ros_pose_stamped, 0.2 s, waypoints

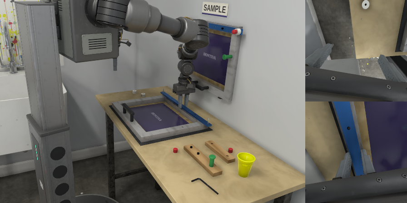R 552 -114 40, 0 0 -100, -98 19 0, 24. L 400 340 171, 0 0 -100, -50 -87 0, 110. Base. Camera -388 -1095 602, 56 74 -37, 81 -59 3
right_pose: {position: {x: 0.5515, y: -0.1142, z: 0.0402}, orientation: {x: 0.637, y: -0.771, z: -0.001, w: 0.000}}
right_gripper: {position: 0.0236}
left_pose: {position: {x: 0.4002, y: 0.3402, z: 0.1714}, orientation: {x: -0.966, y: 0.259, z: 0.001, w: 0.002}}
left_gripper: {position: 0.1100}
base: {forward: 0.0000, left: 0.0000, turn_left: 0.000}

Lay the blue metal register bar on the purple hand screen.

right_pose: {position: {x: 0.5517, y: -0.1141, z: 0.0351}, orientation: {x: 0.637, y: -0.771, z: -0.001, w: 0.000}}
right_gripper: {position: 0.0356}
left_pose: {position: {x: 0.4001, y: 0.3402, z: 0.1715}, orientation: {x: -0.966, y: 0.259, z: 0.001, w: 0.002}}
base: {forward: -0.0001, left: 0.0000, turn_left: 0.000}
